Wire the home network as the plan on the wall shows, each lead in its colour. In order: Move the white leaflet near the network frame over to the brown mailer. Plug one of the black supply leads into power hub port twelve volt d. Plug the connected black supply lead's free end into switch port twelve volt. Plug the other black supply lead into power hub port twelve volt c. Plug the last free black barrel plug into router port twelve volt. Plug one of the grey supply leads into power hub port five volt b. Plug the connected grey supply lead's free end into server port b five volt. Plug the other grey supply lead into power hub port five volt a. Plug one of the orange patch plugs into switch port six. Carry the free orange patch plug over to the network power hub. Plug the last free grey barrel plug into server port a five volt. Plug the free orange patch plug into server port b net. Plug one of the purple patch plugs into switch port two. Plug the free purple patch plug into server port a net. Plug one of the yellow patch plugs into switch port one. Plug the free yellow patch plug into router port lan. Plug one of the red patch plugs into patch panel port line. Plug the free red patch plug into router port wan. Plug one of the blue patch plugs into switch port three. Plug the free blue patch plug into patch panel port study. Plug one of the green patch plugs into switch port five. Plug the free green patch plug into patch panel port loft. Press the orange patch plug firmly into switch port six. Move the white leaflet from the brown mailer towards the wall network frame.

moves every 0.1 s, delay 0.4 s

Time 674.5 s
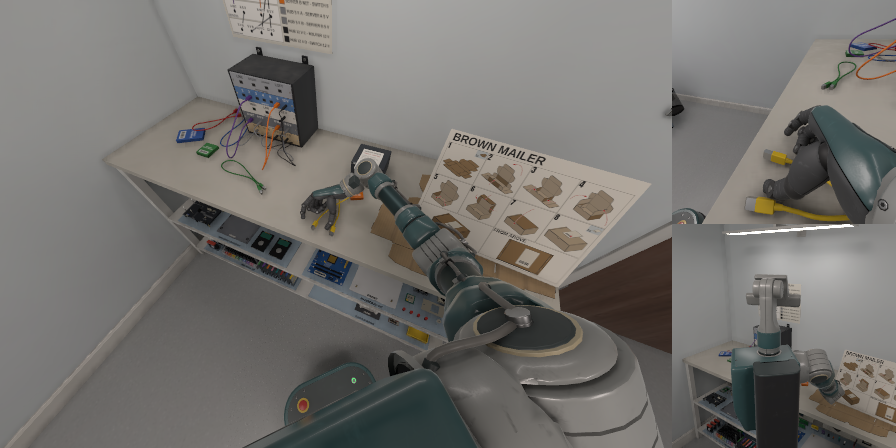C555 R482652360467575443409491540044t515506623i515585621m506543574r490540566l479539559e555611306

Rt501505499i501494499
hold
Ri500498500
hold
Rt500503500
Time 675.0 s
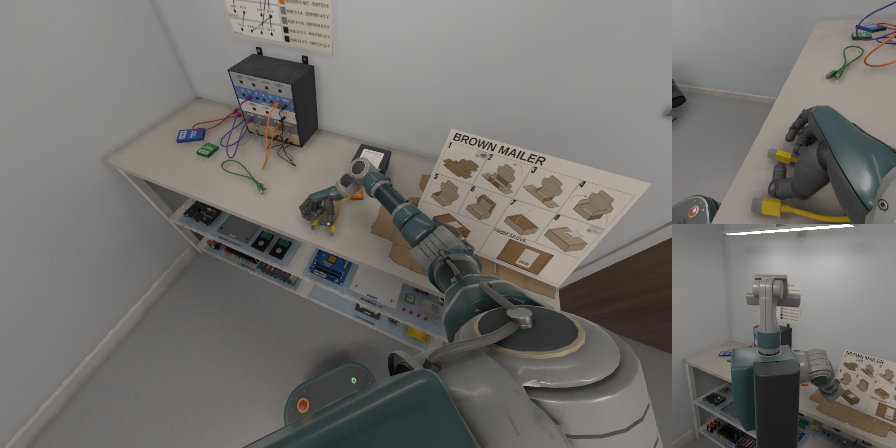C555 R482653358474576440409500541019t517523606i517570608m506543574r490540566l479539559e555610307

R499502499t500501499i501497499
R499506498t500499500i500499500
R499508498t500502500i500498500
R500508498t501508499i501494498m500500498r500500498l500500498
R500508499t501502500i500501500m501500500r500500501l500500501
R500509499m500500501r500500501l500500501
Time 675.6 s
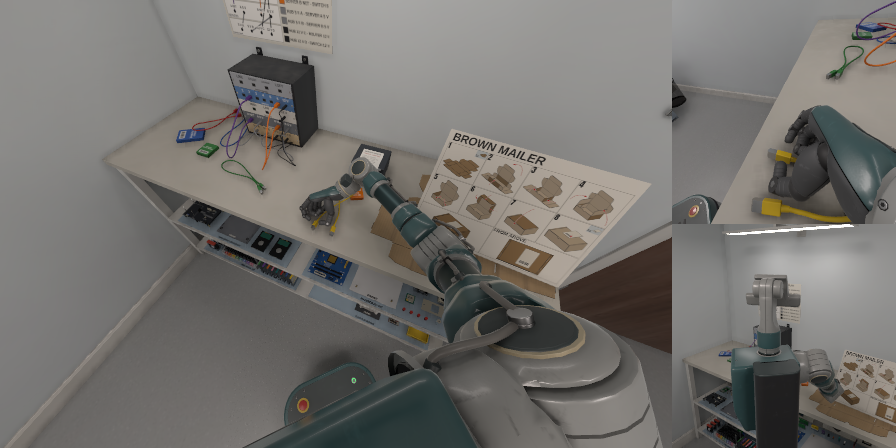C555 R481653358474576440409500541016t517525606i517567607m506543574r490540566l479539559e554610307

R500510498t500497501
hold
Rl498501502
hold
hold
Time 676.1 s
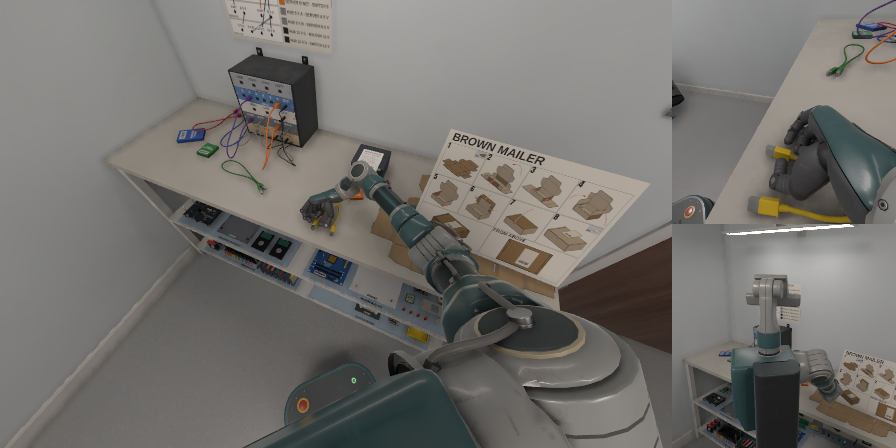C555 R481656359473577442409499541013t518527606i518566607m506543574r490540566l480539558e553610308

R500506497l498501503
R500504497t500501500i500499500l499501503
Rt500505500i500495500l500500501
hold
Rt500504500i501495500
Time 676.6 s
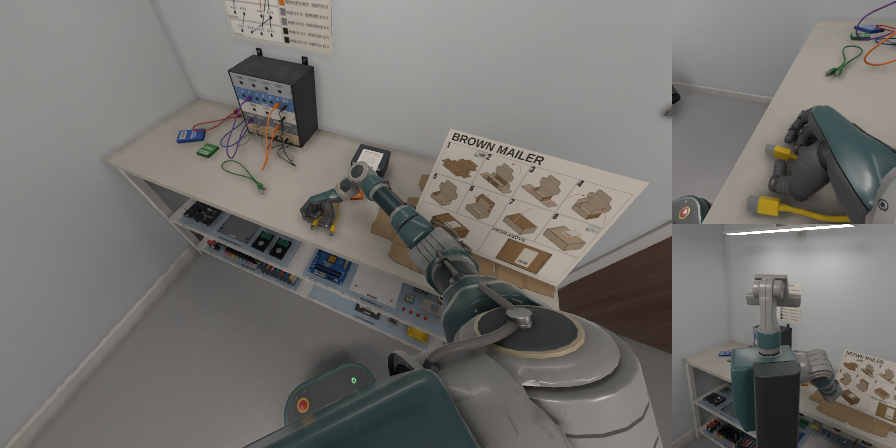C555 R481657360473578443409498541014t518526606i518567607m506543575r490540566l479539558e553611308

Ri501495500
Rt500502500i501495500
Rt500502500i500495500
Rt500503500i500495500
Rt500503500i500495500
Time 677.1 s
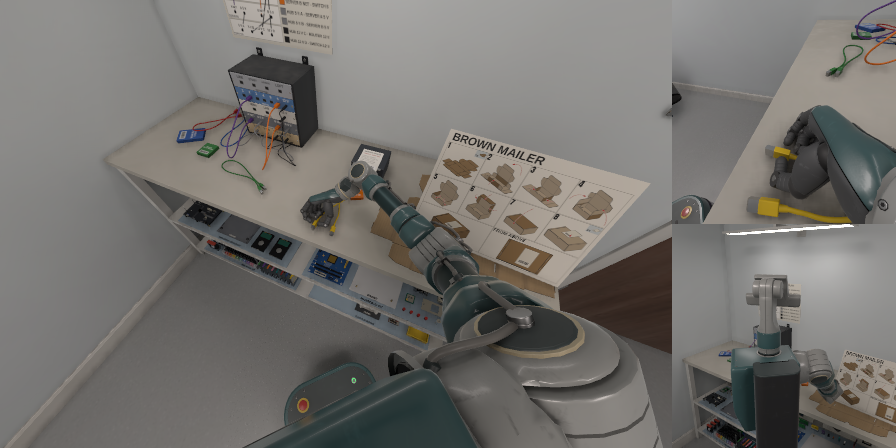C555 R481656359473577443409499541008t518531607i518563608m506543574r490540566l479539559e553611307

Rt500500499i500499499
Rt501509495i502492495m500500498r500500498l500501499
Rt502516491i503486491m500500497r500500497l500500498
Rt502519489i503483489m500500497r500500497l500500497
R501501497m500500497r500500497
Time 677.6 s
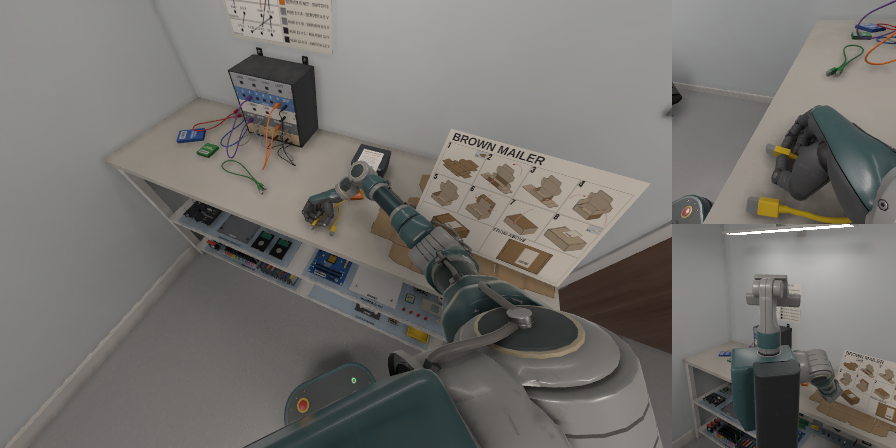C555 R481656359473577442409499541001t517534607i518556608m506543574r490540566l479539559e553610307

R502495496m500500497r500500497l500500498
R502486497i503483488m500500497r500500497l500500498
R501477499m500500497r500500497l500501498
R499466501497503502500t502514492i502487492m500500497r500500497l500501498
R499459503493506503500t502509495i502491495m500500497r500501497l500501498e510491505
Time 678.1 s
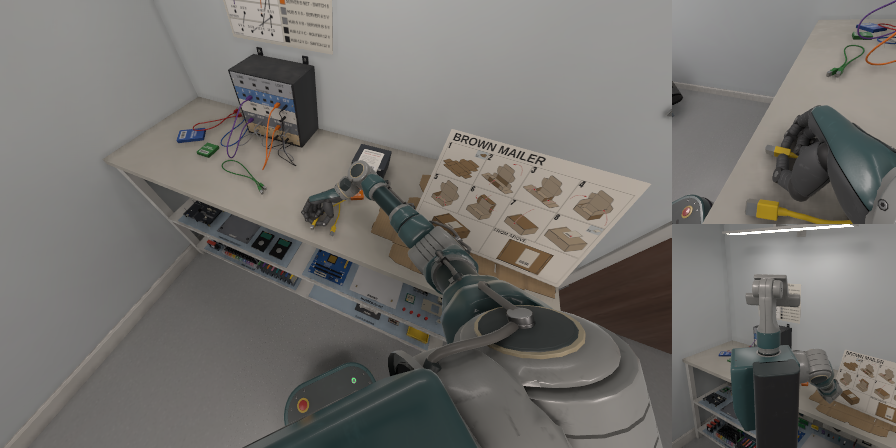C555 R481656359474577442408499540000t517535607i519555608m506543571r490540563l480539556e553610307

R499452505491509505500m500500497l500501498
R499446505490510506500i500491495
R499442505490511506500i498492495m500501498r499501499l500501499
R499441505490511506500
R499442506491511507500
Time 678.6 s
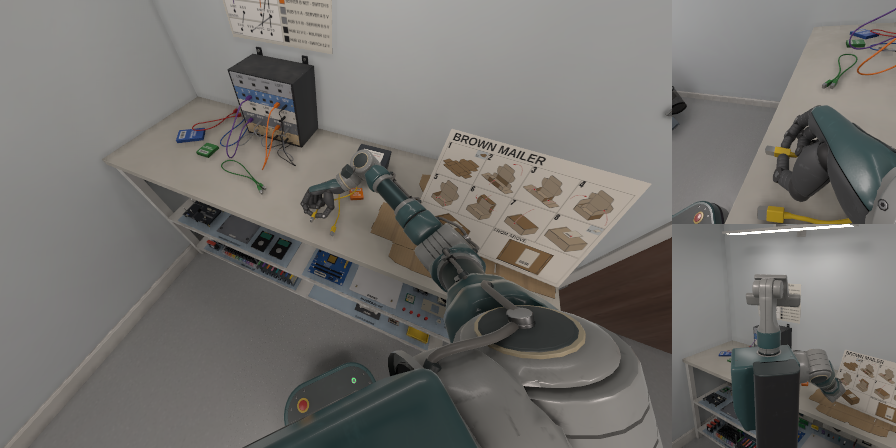C555 R481643359470573439410500544000t517535607i520555608m506543566r491540558l479540553e557608308

R499442505491510508500m500501500r500502499
R499442505491511508500
R500443506491512509500
R502444506491512510500
R503444506492512510500e508491503
